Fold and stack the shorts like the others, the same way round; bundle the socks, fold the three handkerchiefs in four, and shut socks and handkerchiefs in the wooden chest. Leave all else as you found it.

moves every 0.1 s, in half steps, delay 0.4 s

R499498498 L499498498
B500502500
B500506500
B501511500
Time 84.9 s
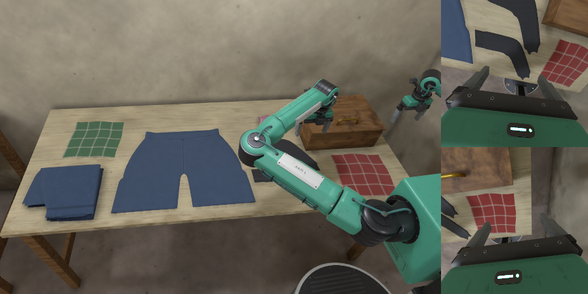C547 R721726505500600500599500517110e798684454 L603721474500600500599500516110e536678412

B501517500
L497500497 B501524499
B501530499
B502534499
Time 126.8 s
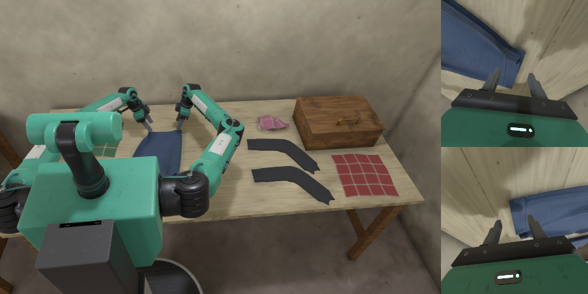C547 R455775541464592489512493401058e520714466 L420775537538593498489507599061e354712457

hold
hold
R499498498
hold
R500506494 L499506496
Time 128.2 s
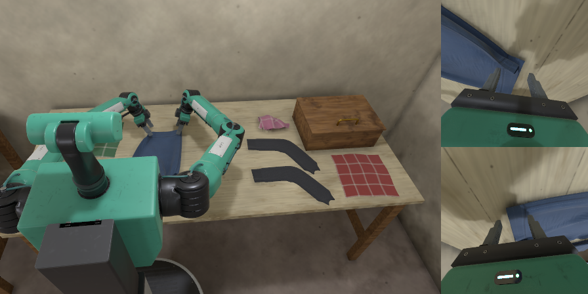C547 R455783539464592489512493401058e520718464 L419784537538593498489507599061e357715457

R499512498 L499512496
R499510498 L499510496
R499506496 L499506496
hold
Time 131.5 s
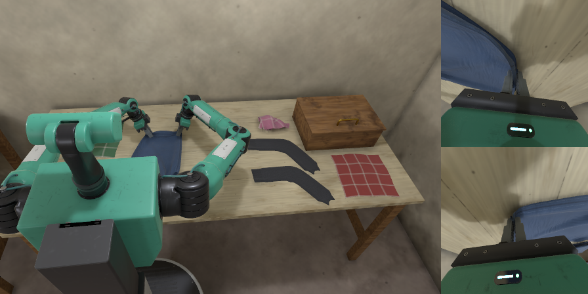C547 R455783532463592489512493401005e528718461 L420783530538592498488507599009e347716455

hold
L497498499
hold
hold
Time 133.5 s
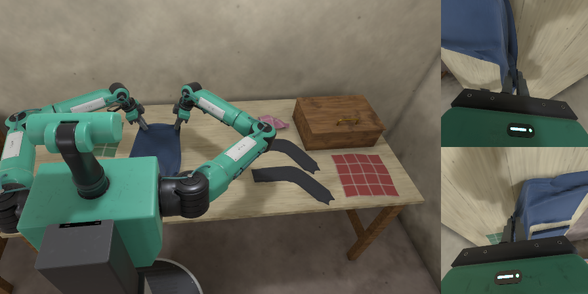C547 R458749507463593493511497401005e549704451 L423748505538593501488503599009e325700453

R503478452507500502500 L502476450504500500500
R504482455506500500500 L501480452505500502500
R502488471 L500488468
R500494489 L498494488502500499500
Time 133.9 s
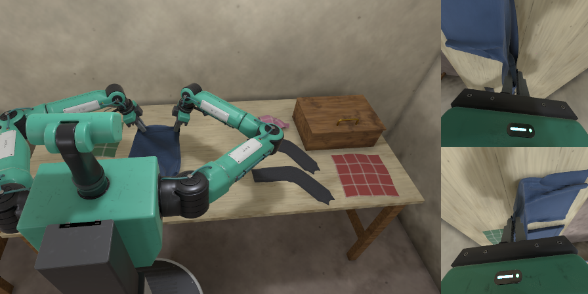C547 R459743498463593497511501401005e555702446 L423741495537593506488498599009e320696451

hold
hold
hold
B499500500
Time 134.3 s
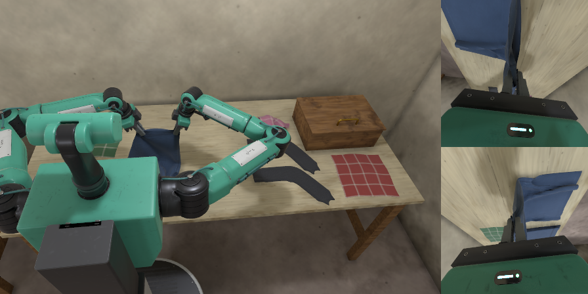C547 R460739489462593501511505401005e560701442 L424737486537593509488495599009e318694450

B490500500
L497498499 B474500500
B459500500
B450501500
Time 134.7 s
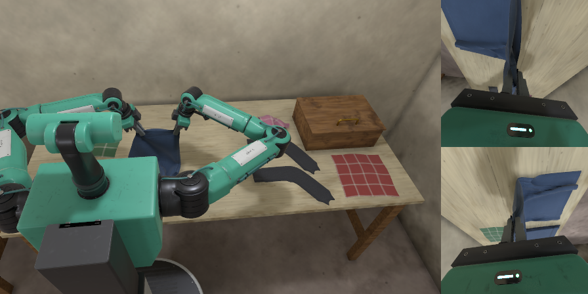C547 R459739489462593500511505401005e560701442 L424737486537592509488495599009e317694450

B447501499
B451501499
B462500500
B477500500
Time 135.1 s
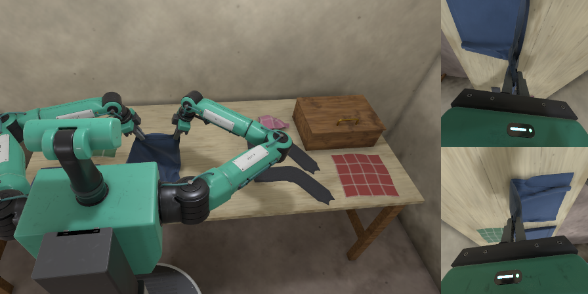C547 R461739477462593500511505401005e562701426 L426738474537592509488495599009e319694434

hold
hold
R499500503500500500500
hold
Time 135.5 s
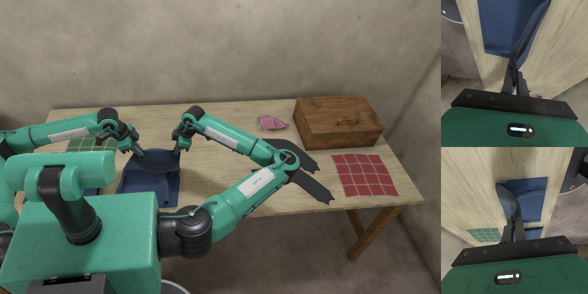C547 R463739458462593501511505401005e563701412 L428737455537592510488494599009e321694419

hold
hold
hold
hold
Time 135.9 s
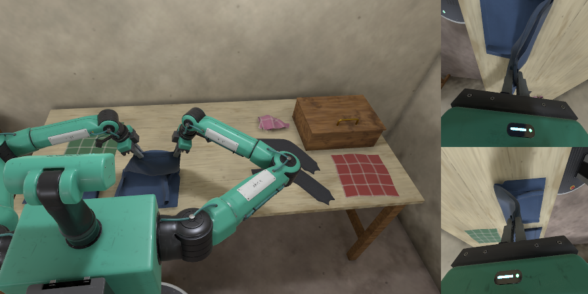C547 R463740458462593500511505401005e563701410 L428738455537592509488495599009e321694418

hold
hold
L499496496
hold
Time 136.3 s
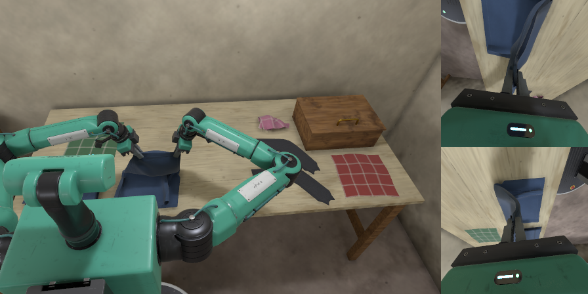C547 R463739457462592501511505401005e563701409 L428737454537592510489494599009e321694418

R500500494502500499500 L498500494502500499500
R500510478507500502500 L500512477507500502500
R501520463513500501500 L501522457513500501500
R504526455517500500500 L502526450516500502500
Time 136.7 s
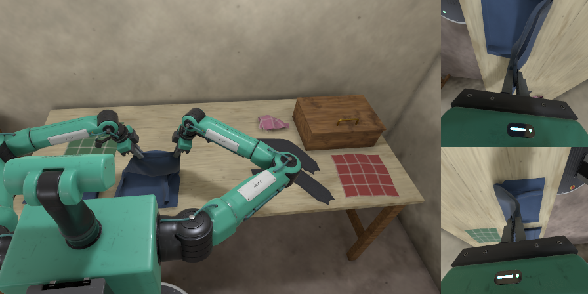C547 R463739457462592501511505401005e563701409 L428737454537592509489494599009e321694418

R504528454517500500500 L501526452516500502500
R503530458515500501500 L500530455516500502500
R503532463515500501500 L501532457516500502500
R503532463515500501500 L501534457514500503500
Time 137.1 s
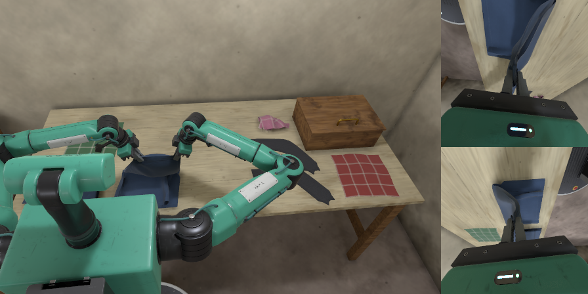C547 R463742453461592505511510401005e566702406 L428740450537592514489489599009e320695417

R503532463515500501500 L501532459513498501500
R504532464515500501500 L502532461516498502500
R504534464516500502500 L500534461516500502500
R504536466515500501500 L501536463516500502500
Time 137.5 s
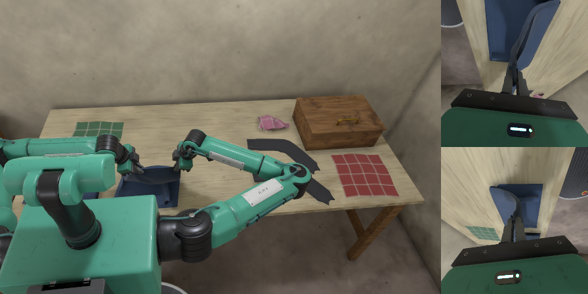C547 R464748444460590516511522403005e571704399 L429747440535590525489477597009e318697416

R502536467515500501500 L502538465513500501500
R503538469515500501500 L500538466513500501500
R501538470515500501500 L500538468514500503500e515532501
R502540471515500501500 L500540468514500503500e515532501
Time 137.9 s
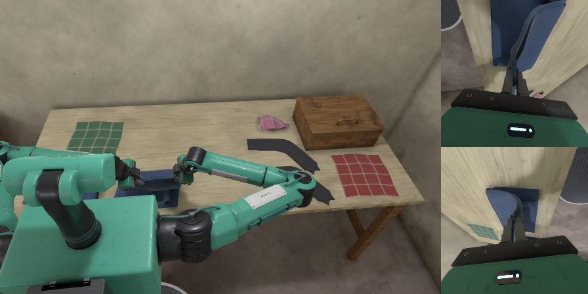C547 R465757436459587527511534407005e576707390 L430755431534587536489465593009e320705416

R505542473513500501500 L501542470513500501500e514538497
R503544473513500501500 L499544470513500501500e514544492
R503544473515502501500 L498544473514500503500e516544492
R503544473515502501500 L499546475515500501500e515544490
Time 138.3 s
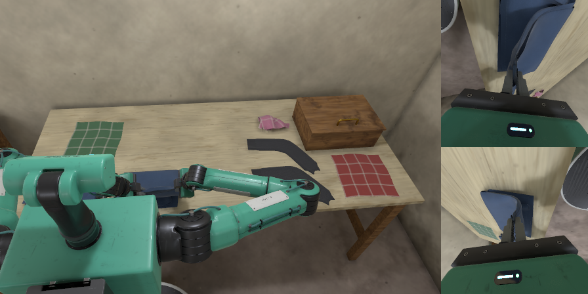C547 R465765430458583537511545411005e578710385 L431764424532583545490456589009e323712416

R502542478513500499500 L500542477513498501500
R501526487 L499524485
L498508494503500501500
hold
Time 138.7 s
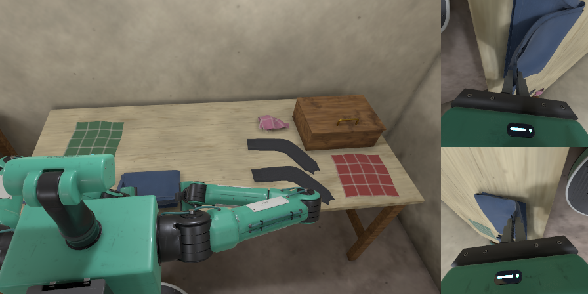C547 R466773425457579544510553415005e579713381 L431773419532579552490448585009e326719415

hold
L497498499
hold
R501502497 L499502496498500501500
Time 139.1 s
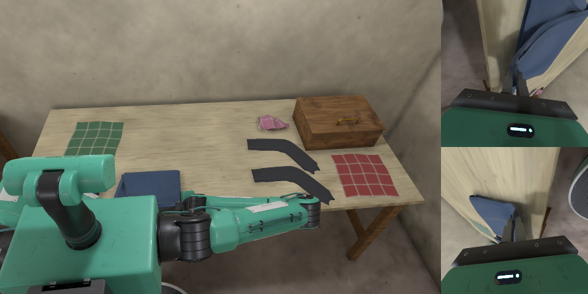C547 R466779422457576548510557418005e579717379 L432779416531576557490443581009e328725414

R502510493496500500500 L497510493494500500500
R500518489491500499500 L498518488491500499500
R499520487490500497500 L499520487490500497500
R500518489490500497500 L498518488489500498500
R501512491489500498500 L498512488489500498500
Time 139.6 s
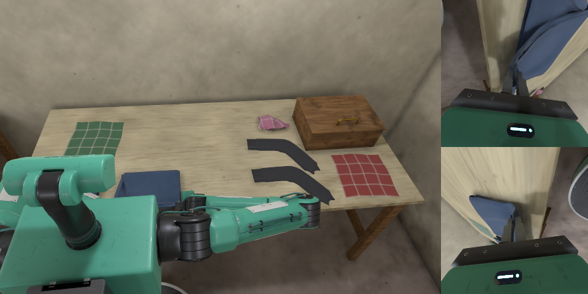C547 R466779422457576548510557418005e579717379 L432779416531576557491443582009e328725413

R501506491489502498510 L498508490489500500510
R502502493490502497506 L499504492489500500503
R500500494491500499509 L500500494491500499506
R498498494491500499500 L500498496491500499500
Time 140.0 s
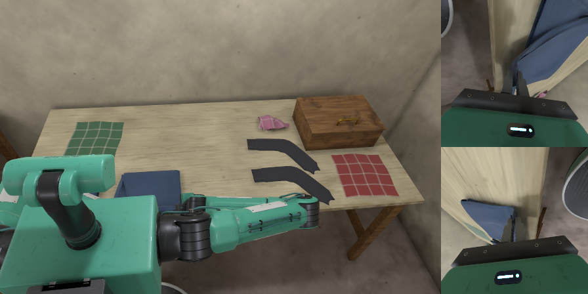C547 R467784420457580542510551415005e579718379 L432783414532580551490449586009e327727412

R498498494491500499523 L499498496491500499511
R499498496491500499500 L498498494491500499500
R501500491489500498525 L498498490489500498500
R500500483484500498500 L500498483484500498500
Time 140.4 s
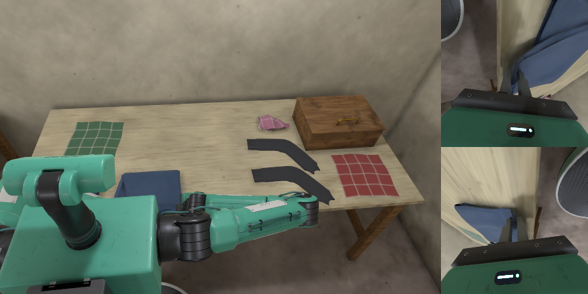C547 R467785418458584536510543410011e578717381 L432785413533584544490457590024e326727412

R501498474480500497500 L501498476481500496503e496490501
R500496468480500497500 L502498467480500497500
R502496465478500498504 L503496463478500498500
R501494470478500498500 L502496467478500498500
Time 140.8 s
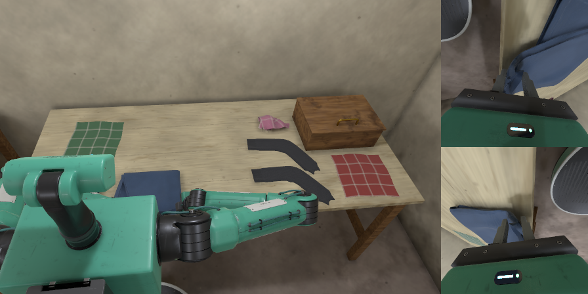C547 R467785417459586530511537408037e578716382 L432785412533586538489463592035e325726412

R501490480480500497503 L498492479480500497505
R500482494484500498500 L495482493484500498500
R500472506487500499503 L493472503487500499504
R502462512489500498500 L491462510489500498500
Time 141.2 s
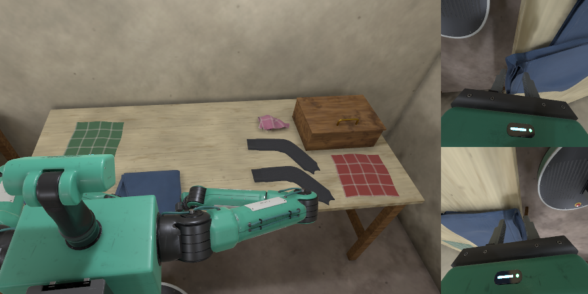C547 R468785411461591514511520403040e578715383 L433784405535591523488480597038e324725412

R502454516489500498504 L487454516489502498503
R500452522489500500500 L486454518489502498500e478454504
R499456524489500500500 L484458521489500500503
R499460526495500498500 L483462522
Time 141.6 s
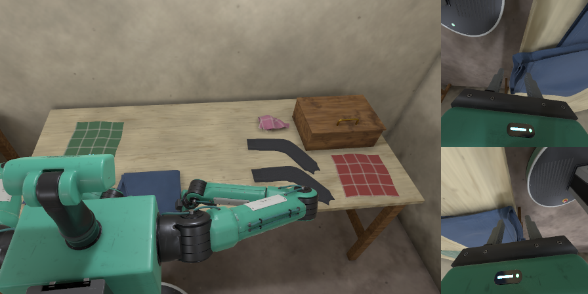C547 R468780410462592503511508401046e577712385 L432780404536592512488492599047e321720412

R498464529499500496505 L480466525498500501503
R495466532 L477468528499500503500
R495468536501500497503 L475470531
R496470540501500497500 L475470535501500502500
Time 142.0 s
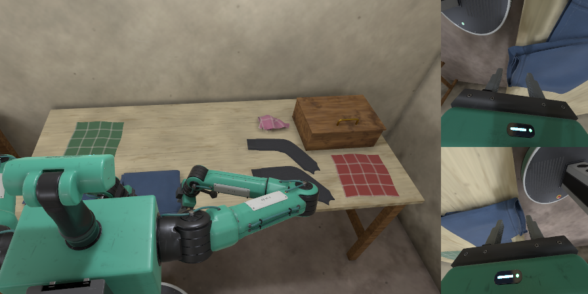C547 R469772415463593496512501401050e577710388 L429772408537593505488499599053e318713413

R495470543501500497503 L472470539501500504505
R496470545 L469470542
R494470547501500497503 L468472544499500503503
R493474550 L464474546499500503500
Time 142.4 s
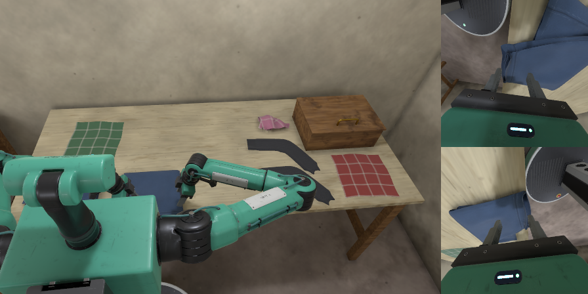C547 R468764423465594496512500401058e574708393 L424764415536593504488500599056e312706411

R491474555501500497500 L463476548501500504503e481474490
R492476557500500496500 L460474552e483474489
R490476557500500496505e472490539 L461476554501500502503e484480491
R489478560 L458478557499500503500
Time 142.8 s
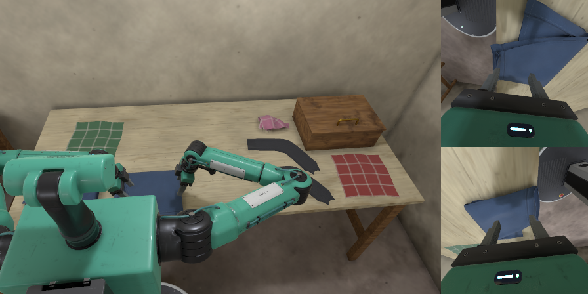C547 R468759432466594496512500401064e572708397 L419759424534594504488500599064e309702410

R490480553 L463482548
R495490527 L480490525
R500496506
hold
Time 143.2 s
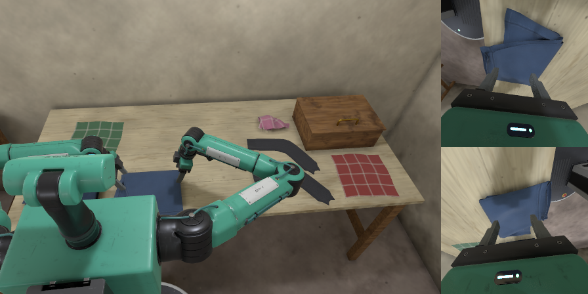C547 R466754445469595496512500401069e566706405 L411754435532595504488500599070e305697407

hold
L499500498
hold
R499500498 L502500499
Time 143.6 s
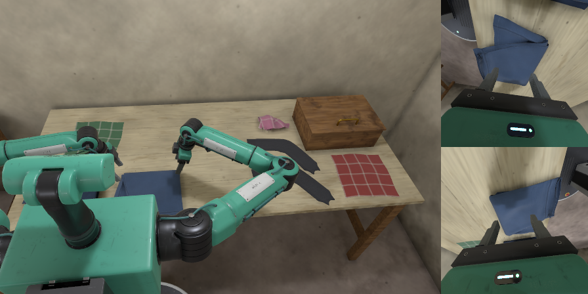C547 R465751452469595496512500401069e563706409 L406751442531595503488500599070e303695406

L502500499
hold
hold
R492518514499500496500 L496518519499500503500
